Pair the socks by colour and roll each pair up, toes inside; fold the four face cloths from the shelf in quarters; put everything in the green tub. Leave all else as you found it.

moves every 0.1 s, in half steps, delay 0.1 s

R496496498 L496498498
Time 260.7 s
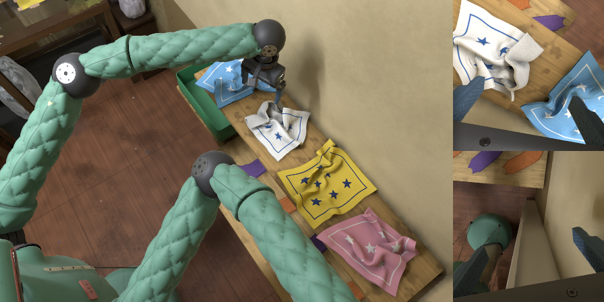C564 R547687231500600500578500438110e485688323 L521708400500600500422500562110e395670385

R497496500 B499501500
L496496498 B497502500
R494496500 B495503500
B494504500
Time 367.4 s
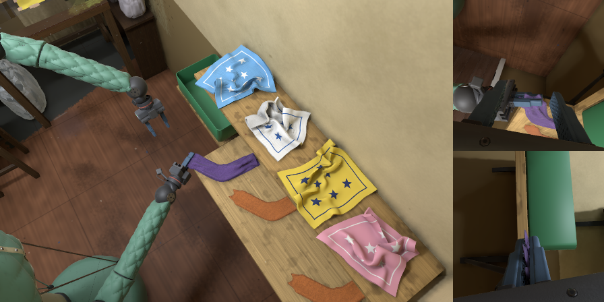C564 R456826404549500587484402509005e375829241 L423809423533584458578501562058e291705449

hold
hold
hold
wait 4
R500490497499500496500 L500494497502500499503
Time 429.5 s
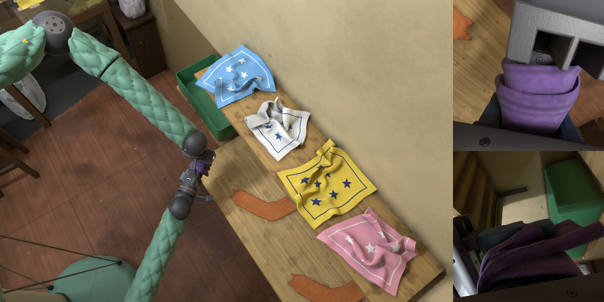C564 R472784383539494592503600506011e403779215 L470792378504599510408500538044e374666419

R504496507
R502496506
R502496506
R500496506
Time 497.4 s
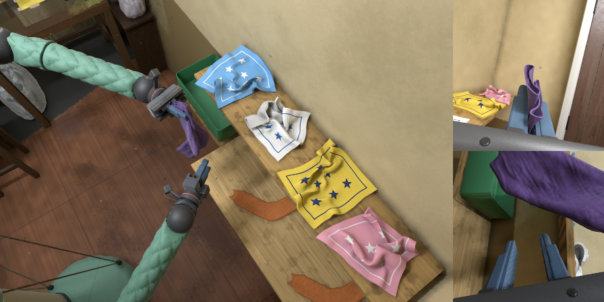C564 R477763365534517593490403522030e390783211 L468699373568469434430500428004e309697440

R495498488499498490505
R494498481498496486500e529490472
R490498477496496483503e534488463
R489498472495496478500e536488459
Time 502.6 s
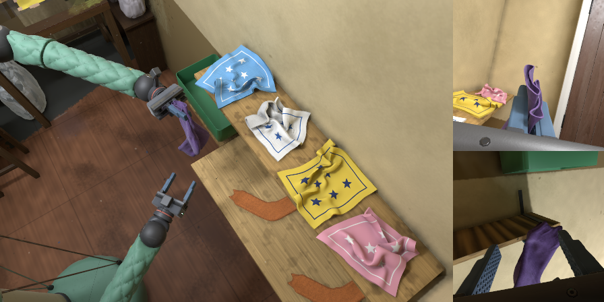C564 R456775356543496590411514543075e370786196 L467699373565470430426500432004e310695440

L490498498502516499500
L489500496500518500500
L487500498501518502500
L487500500503518500500
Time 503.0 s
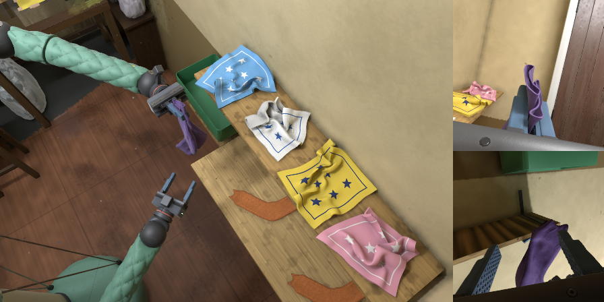C564 R456775356543496590411514543075e370786196 L465700374556470423419500441004e313691441

L484498500503520500500
L484498500503522500500e530478501
L484500500503522500500e531480499
L484498500501524502500e534486497
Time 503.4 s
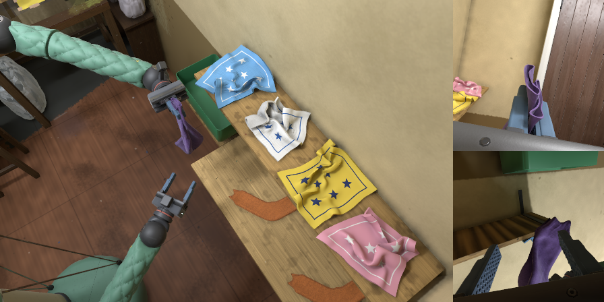C564 R456775356543496590411514543075e370786196 L462700374546471416412500452004e315688442

L483500499501524502500e533492495
L483500499502524499500e534492494
L483500499502522499500
L484498500503522500500
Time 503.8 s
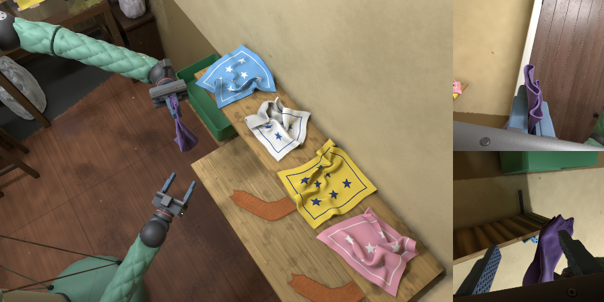C564 R456775356543496590411514543075e370786196 L459701375529472408405501469004e321684441

L484498500501522502500
L486498502501520502500
L487500500500518500500
L487500500502518499500
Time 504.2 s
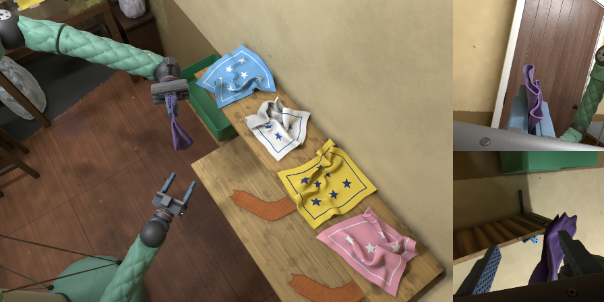C564 R456775356543496590411514543075e370786196 L456701376517473405402500482004e324683441

L487500500503516500500
L489498499503514500500
L490496498500512500500e523496493
L493496498500510500500
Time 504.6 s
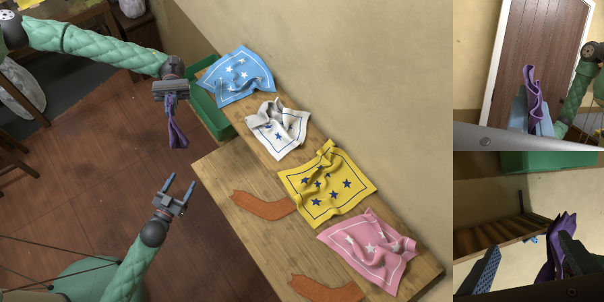C564 R456775356543496590411514543075e370786196 L454702377507474404400500493004e327682440

L496498498
L497498497500504500500
hold
hold
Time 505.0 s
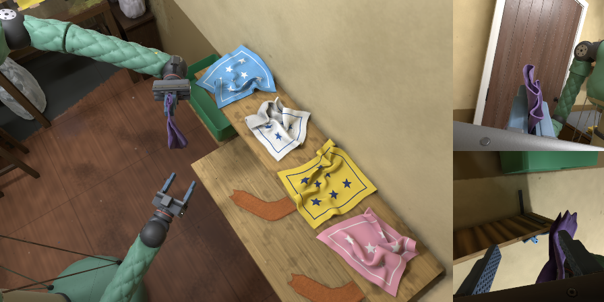C564 R456775356543496590411514543075e370786196 L453702377503474404400500497004e330681440

hold
hold
hold
hold
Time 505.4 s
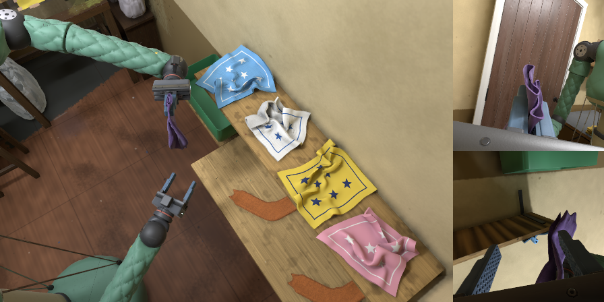C564 R456775356543496590411514543075e370786196 L453702377503474404400500497004e330681440

hold
hold
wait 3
R500498503 L499498498
R498498510497498500500 L496498501
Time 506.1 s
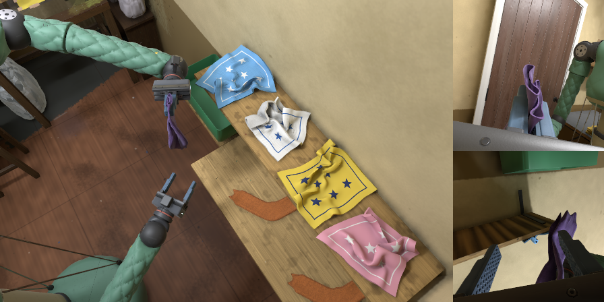C564 R456775356543496590411514543075e370786197 L453702377503474404400500497004e330681440

R497498518496496501500e508502530 L495496504
R497498527494496502500e506502540 L494496508
R494498536494494502500e509502547 L494496511
R493498543493492504500e516502552 L491498513
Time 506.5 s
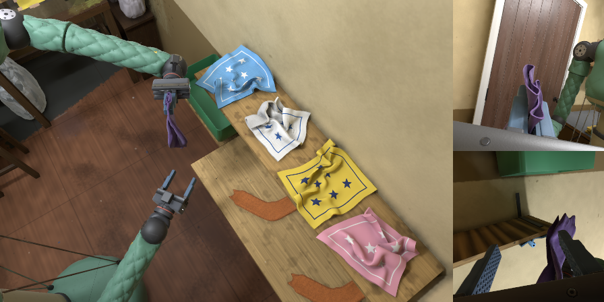C564 R456775360541499591410515541075e370786201 L452702379503474404400500497004e329681440

R492500546490492504500e519500552 L490496516
R492498549490492504500 L490496516
R492498552490490504500 L490496519
R492500552491490505500 L489498520
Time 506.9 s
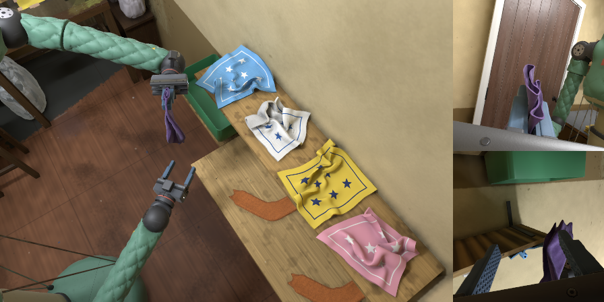C564 R454775371536506593408515535075e372786210 L451702383503474404400500497004e327681441

R492500546493490504500 L488496523
R493500543493490504500 L488496523
R491498539494490502500 L487496525e504498499
R489496533497490503500 L487496522
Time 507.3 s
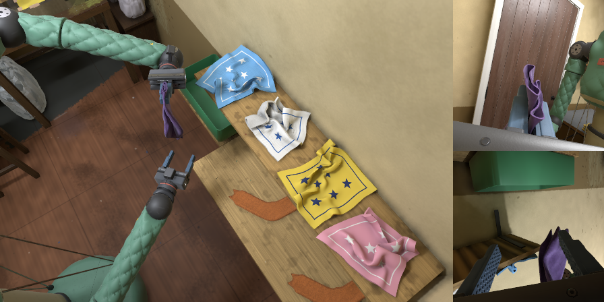C564 R453776383528513595405514526075e379785220 L448702389503474404400500497004e324680441

R491496526497488503500 L487496522
R491496523498486501500 L489496520
R491494521500486503500 L489496520
R489492520501484504500 L490498519
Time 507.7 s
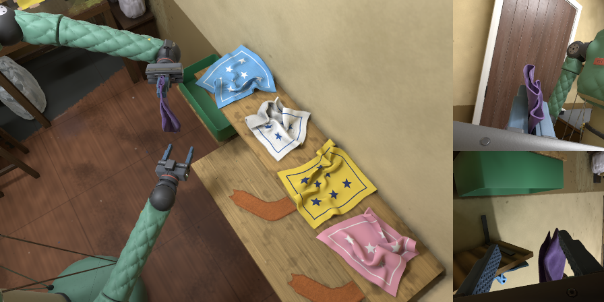C564 R451776389521515597403513519075e386784221 L446702394503474404400500497004e322679442

R487492519503484503500 L489498518
R487490516503482503500 L490496516
R489488515504482505500 L492496512
R492490512504484505500e607458498 L494496508
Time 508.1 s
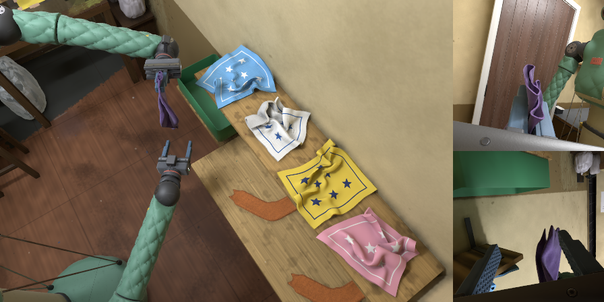C564 R449775394507514599401510506075e407778219 L444702399503474404400500497004e320680442

R492492509504486505500 L495496504e516498497
R494490505504486505500 L497496503
R495490504505486503500
R498492501507488505500e567460508
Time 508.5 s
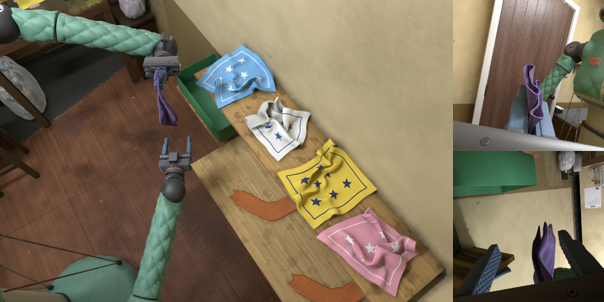C564 R448774396497511599400507496075e424770217 L443702401503474404400500497004e320678443

R498492501507490505500e533478517
R500490500507490505500e498498523
R497490503508488506500e468518533
R497488503511488506503e453524538
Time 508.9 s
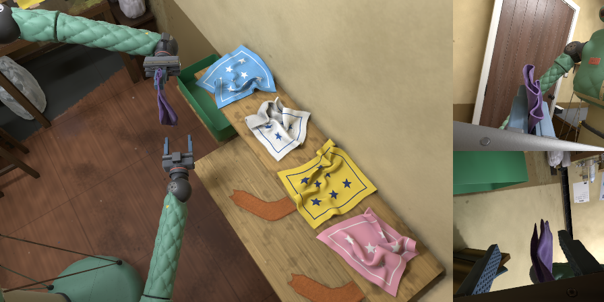C564 R448773397489506599401504489075e427768219 L444702401503474404400500497004e320678443

R498492501510490505500e452524539
R500490500510492505500e459518538 L499496496
R502494499510492505500
R500492500508492503500
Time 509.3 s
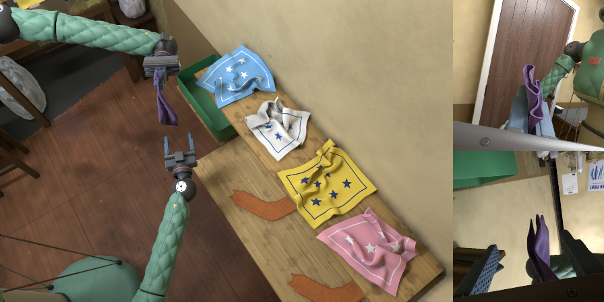C564 R448772398482499598402501482078e420772222 L443702401503474404400500497004e320678443

R500492500508492503500
R499492498507494502500
R499494498504496502500
R500496497503498500500
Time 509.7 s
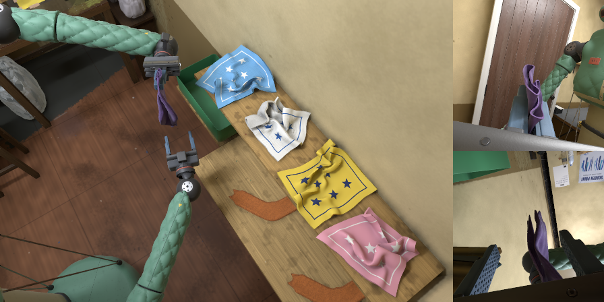C564 R448771398477493597403500477078e415773226 L443702401503474404400500497004e320678443

hold
hold
hold
hold
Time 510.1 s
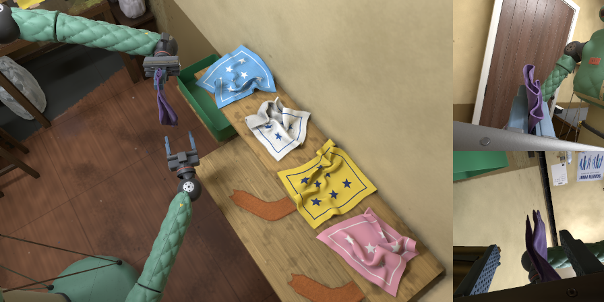C564 R448771398476492597403500476078e414774226 L443702401503474404400500497004e320678443

hold
hold
hold
hold
R497496503
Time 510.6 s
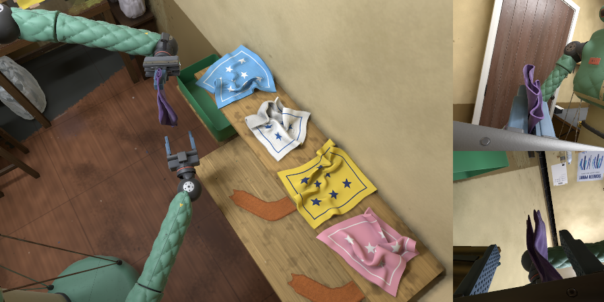C564 R448771398476492597403500476078e414774227 L443702401503474404400500497004e320678443

R497496508500500500495
R494494518
R491494526500500500492
R488494532
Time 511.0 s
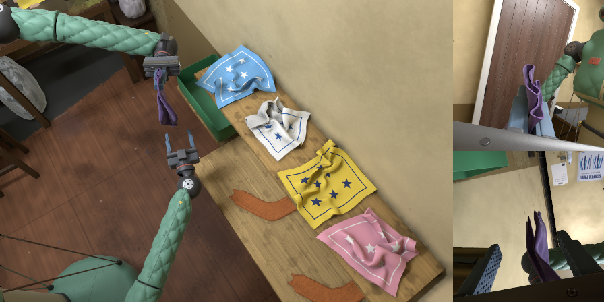C564 R447771402476492597403500476070e415773229 L443702401503474404400500497004e320678443

R488496535500500500496
R487494537
R487492537500500500497
R489494533
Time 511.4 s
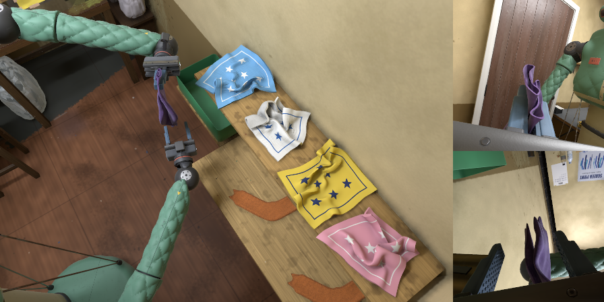C564 R445771410476492597403500476063e414773236 L443702401503474404400500497004e320678443

R491494529500500500497
R493496519
R495494512
hold
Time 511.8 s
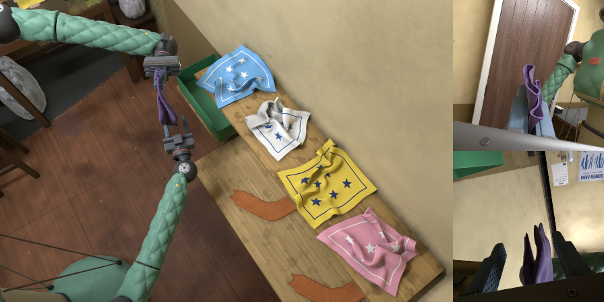C564 R443770416476492597403500476060e413771242 L443702401503474404400500497004e320678443

hold
R499496496500500500490
hold
hold
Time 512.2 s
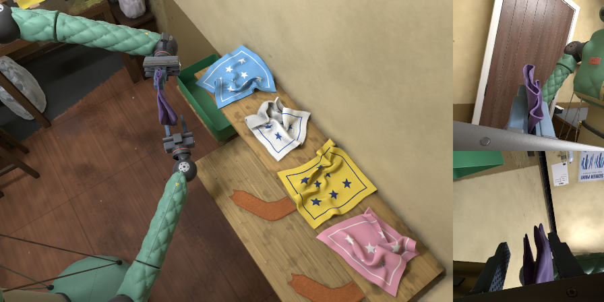C564 R443770416476492597403500476050e413771243 L443702401503474404400500497004e320678443

R500498497500500500490
hold
hold
R500496497500500500490
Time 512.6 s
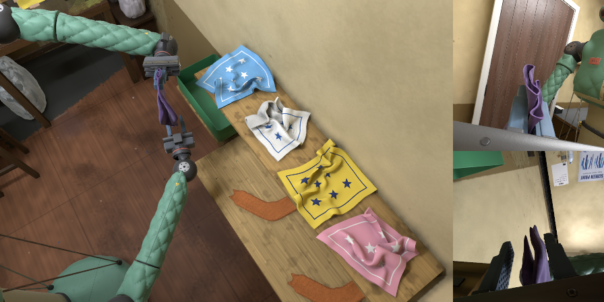C564 R443770416476492597403500476040e413771243 L443702401503474404400500497004e320678443

hold
R499496496500502500490
hold
hold
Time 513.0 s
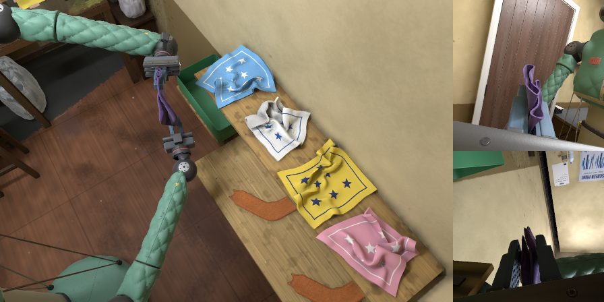C564 R443770416476492597403500476020e413771243 L443702401503474404400500497004e320678443

hold
R499494498502500499490
hold
hold
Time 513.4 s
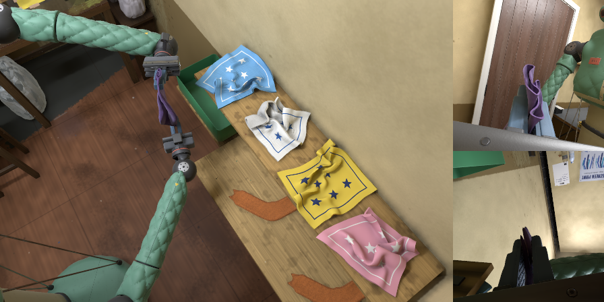C564 R443770416476492597403500476010e413771243 L443702401503474404400500497004e320678443

hold
R500496497500500500490
hold
hold
